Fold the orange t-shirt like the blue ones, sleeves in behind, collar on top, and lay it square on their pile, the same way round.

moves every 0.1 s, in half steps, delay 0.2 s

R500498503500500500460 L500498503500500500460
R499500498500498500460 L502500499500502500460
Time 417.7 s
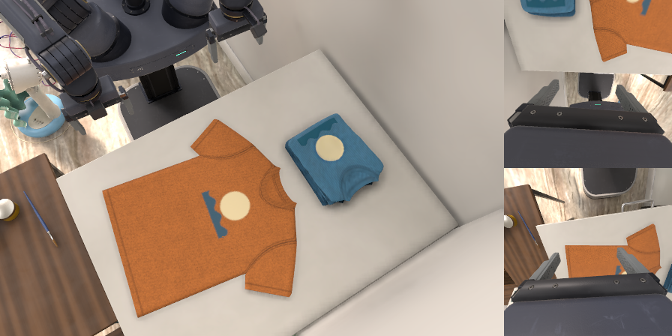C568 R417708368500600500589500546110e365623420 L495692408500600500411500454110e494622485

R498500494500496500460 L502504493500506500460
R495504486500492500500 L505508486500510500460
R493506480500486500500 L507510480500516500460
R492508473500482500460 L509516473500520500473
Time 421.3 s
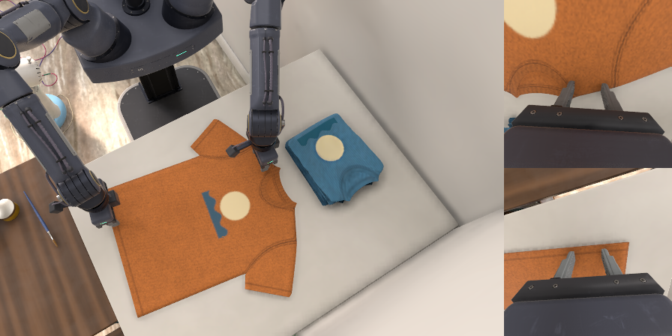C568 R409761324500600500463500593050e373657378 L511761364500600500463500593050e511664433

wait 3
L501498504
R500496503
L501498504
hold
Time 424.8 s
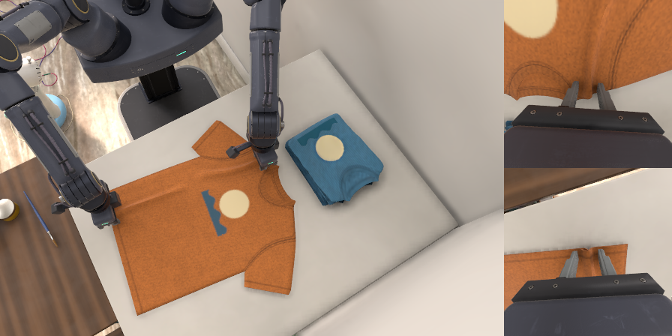C568 R409763324500600500464500593035e374658377 L511763364500600499463501593035e511665433

L500504503500500500497
R500504503500500500497
L498504504502500499497
R500504503500500500497
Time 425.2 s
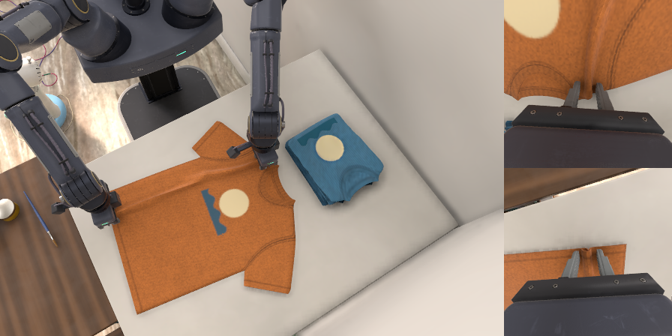C568 R409763324500600500464500593030e374658377 L512763364500600499463501593029e511666433

L498504504500502500497
R500504503500500500497
L501504504501500502497
R500504503500500500497
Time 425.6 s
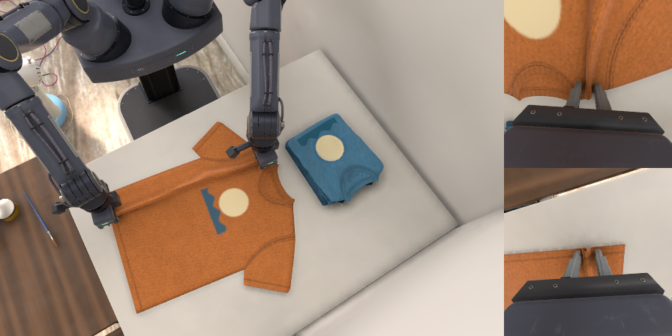C568 R409763324500600500464500593025e374658377 L511763364500600499464501593024e511665433

L500504503502500499497
R500504503500500500497
L498504504500500500497
R500504503500500500497
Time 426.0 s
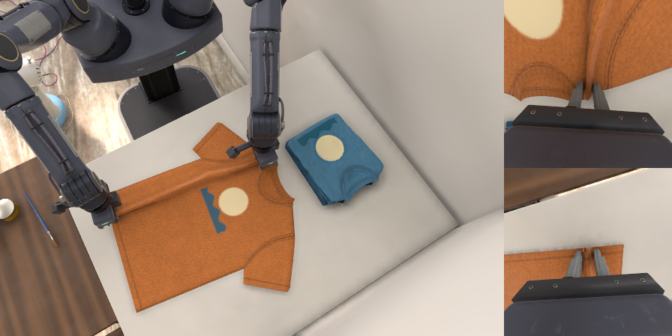C568 R409763324500600499464501593020e374658377 L512763364500600500463500593019e511666433

L499504506500500500497
R500504503500500500497
L500504503501500502497
R500504503500500500497
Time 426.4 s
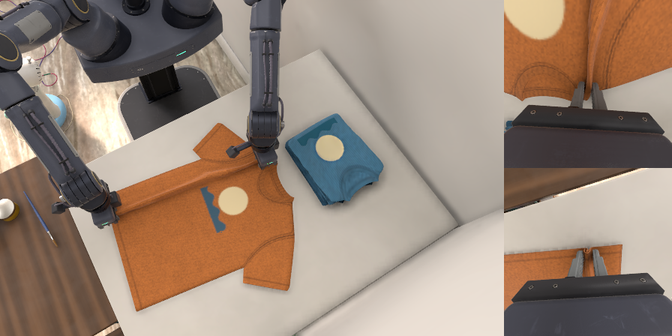C568 R409763324500600499464501593015e374658377 L511763364500600499463501593014e511665433

L500504503502500499497
R498504504500500500497
L499504506500500500497
R500504503501498502497
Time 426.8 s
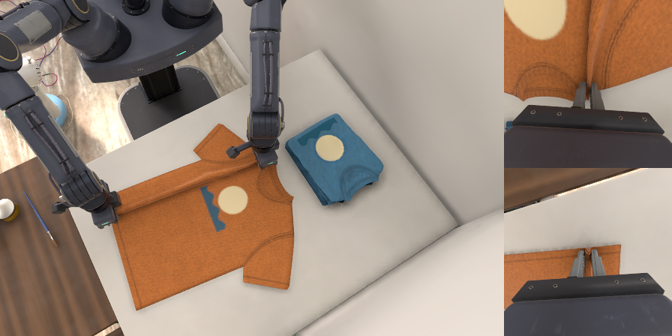C568 R409763324500600499464501593010e374658377 L512763364500600500463500593008e511666433

hold
R500504503500500500497
hold
L500504503503500500507
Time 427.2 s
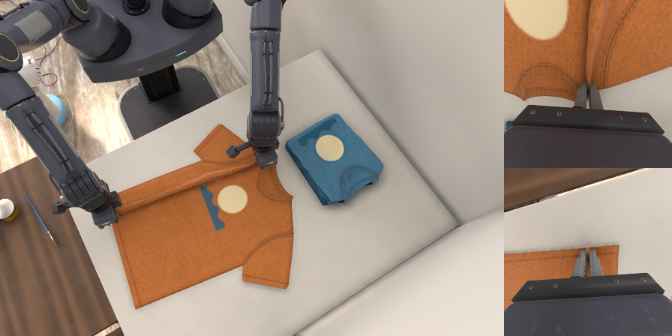C568 R409763324500600500463500593004e374658377 L511763364500600499463501593004e511665433

hold
L500504503500500500500
R500504503500500500507
hold
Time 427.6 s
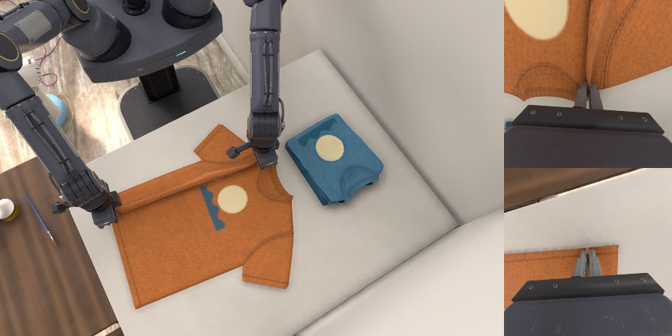C568 R409763324500600499463501593004e374658377 L511763364500600500463500593004e511666432

hold
hold
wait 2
R500498503500500500490 L501498504500500500490
R498492501 L501492504
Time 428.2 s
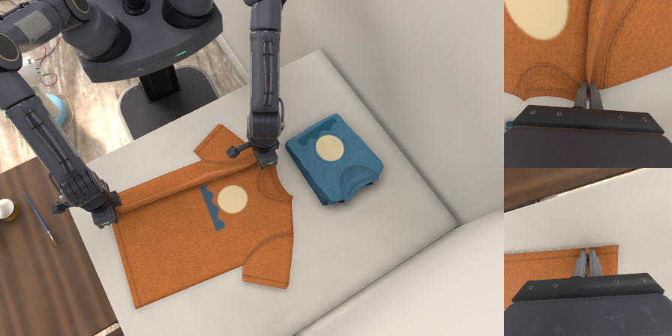C568 R409763324500600499464501593005e374658377 L512763364500600500463500593005e511666433

R498482501499500498500 L500484503499500498500
R498472501 L498474501
R500464500496500498500 L501464502496500498500
R503460500 L500458500
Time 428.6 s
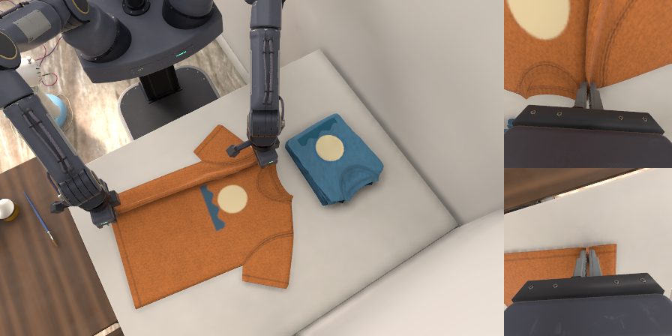C568 R409761324501600499464501593004e373657378 L512761364500600499463501593004e511664433

R502456499496500498500 L502456499496500498500
R500456497496500498500 L502456499496500498500
R502456496494500499500 L502456499494500499500
R503458498494500499500 L502458499494500499500
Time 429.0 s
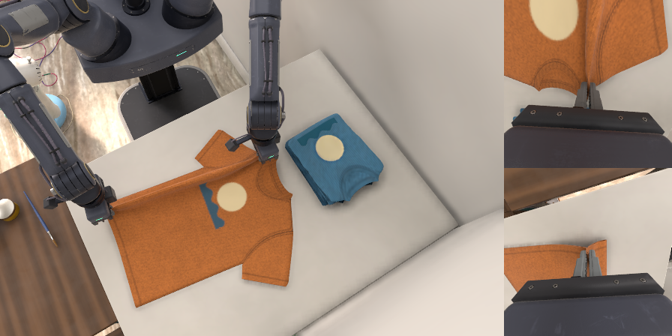C568 R409753323502600496464504593004e372653381 L512753364502600497463504593004e510659436

R503458498493500498500 L503458498493500498500
R502458496493500498500 L502458496495500496500
R502458493493500498500 L504460495495500496500
R504458492493500498500 L504460492493500498500
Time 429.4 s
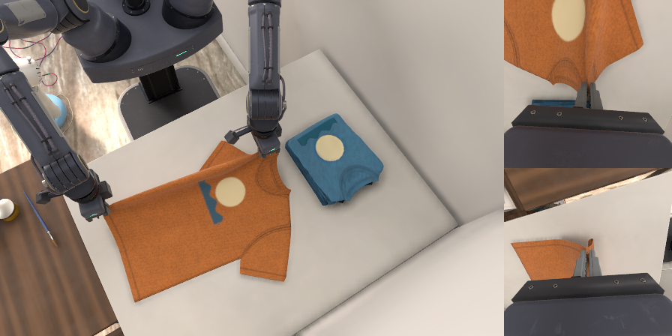C568 R410744322503600492464509593004e371648384 L512744363503600492463508593004e510654439

R502458493493500498500 L504458492493500498500
R502458493493500498500 L504460492493500498500
R503458490493500498500 L504458492493500498500
R505460491495500496500 L505460491493500498500
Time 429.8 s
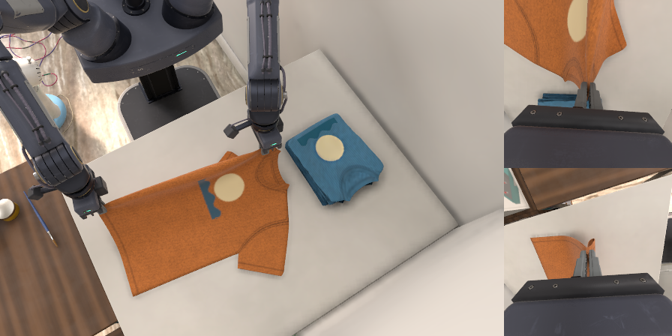C568 R411735320505599487464514592004e369644388 L513735361505599488464513592004e509651442

R506458488493500498500 L504460489493500498500
R506460488493500498500 L506460488493500498500
R506460488493500498500 L506460488493500498500
R506460488493500498500 L506460488495500496500
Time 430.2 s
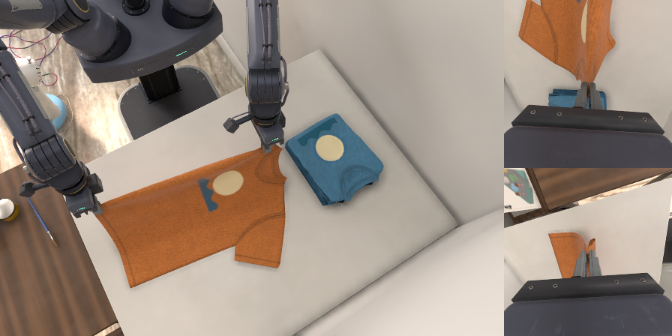C568 R412726318507598483464518591004e369642390 L514727358506598483464518591004e508648444

R505464491493500498500 L504464489495500496500
R504470492 L505470491495500496500
R502478493496500498500 L504478495496500498500
R502486496 L503484498497500500500
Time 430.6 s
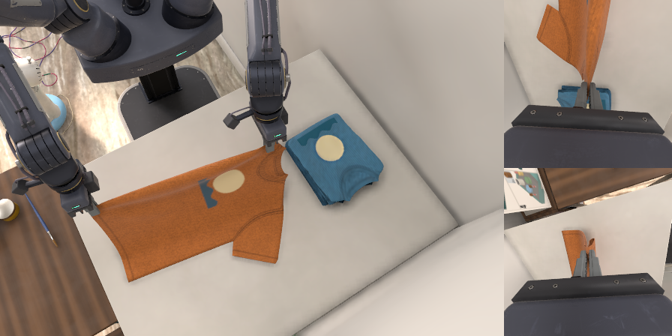C568 R413719315508597478464523591004e369640392 L515719355509597479464523591004e507646445

R502492499 L502492499
hold
hold
hold
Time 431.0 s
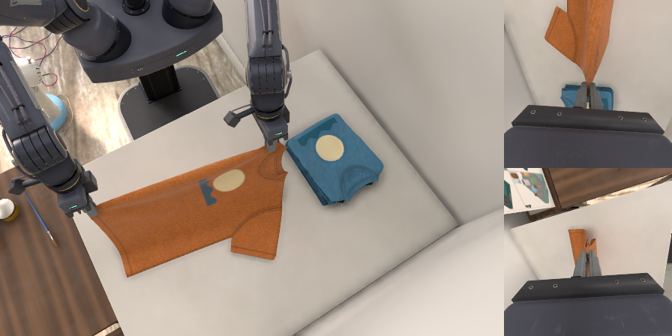C568 R413716314509597477465524590004e369640392 L516716354509597478464524590004e506646445

hold
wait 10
R500504503 L500504503
R498510504497500500500 L498512504497500500500
R496520505 L499522506
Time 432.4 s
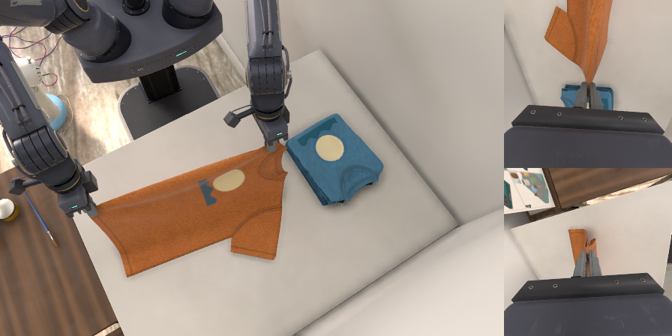C568 R413716314509597477465524590004e369640392 L516717354509597478464524590004e506646445

R498526507496500498500 L499526508496500498500
R496532511495500496500 L497532512495500496500
R494534515493500498500 L495532514493500498500
R493532520493500498500 L493532520493500498500
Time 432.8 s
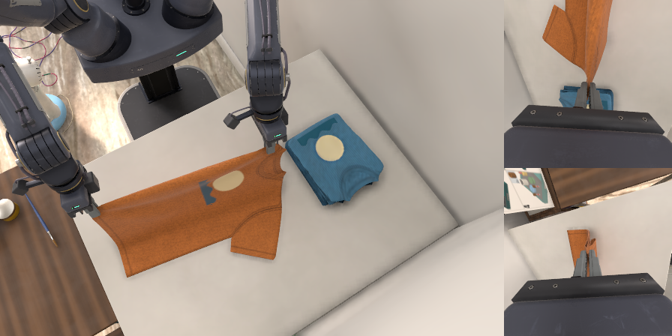C568 R413721314510597476465526590004e368640392 L515721355509597476465526590004e507646445

R493530523493500498500 L493530523493500498500
R489528529493500498500 L489528529492500496500
R489528531492500496500 L489528531492500496500
R487526533492500496500 L487528533493500498500
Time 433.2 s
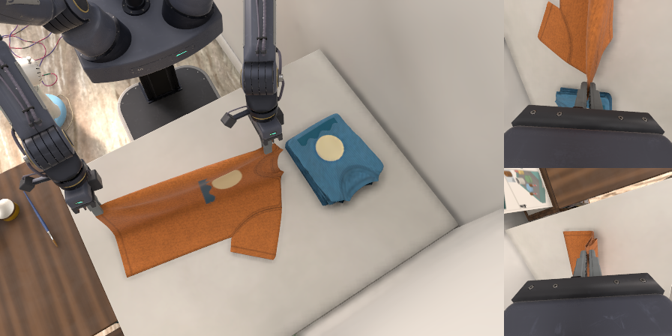C568 R412728318511595471465531589004e366638394 L514728358511595471465531589004e507643448

R487526533493500498500 L487528533493500498500
R489528531493500498500 L489528531493500498500
R490528530492500496500 L488528530492500496500
R489526529490500497500 L489528529492500496500
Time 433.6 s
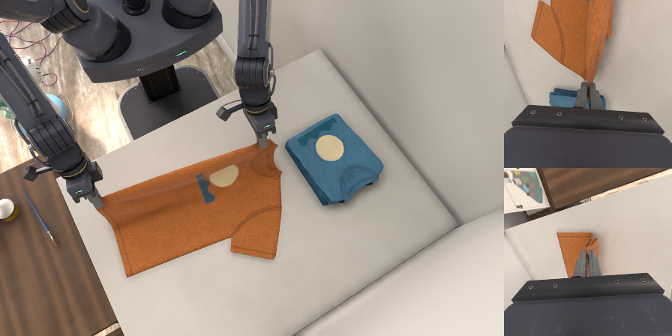C568 R409734324514593466466537587004e364636398 L512735365514593466466536587004e506640452

R489526529492500499500 L489526529493500498500
R489528529493500498500 L490526530493500498500
R489528529493500498500 L490528530492500496500
R491524527492500496500 L491526527492500496500e478492494
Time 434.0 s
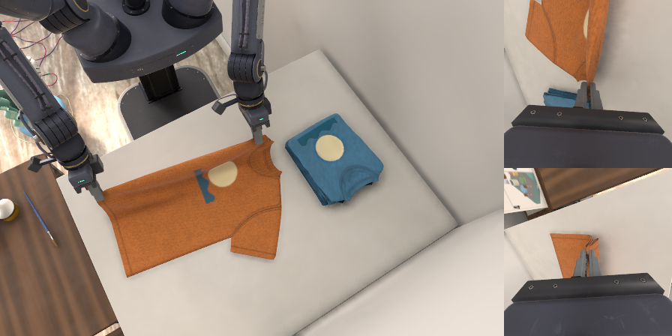C568 R407741330515591460467542584004e365634400 L509741371516591461467542585004e504637454

R491520524493500498500 L491522524493500498500e477494493
R493516518496500498500 L493514518e476494491
R494510512497500500500 L494508512497500500500e477496490
R496504508 Le488498494
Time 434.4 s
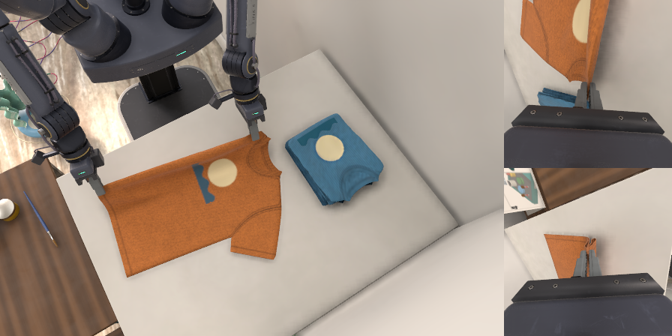C568 R405747336517588456468547582004e370632402 L507747376517588456468547582004e498635453

L501502504
hold
hold
L500498503
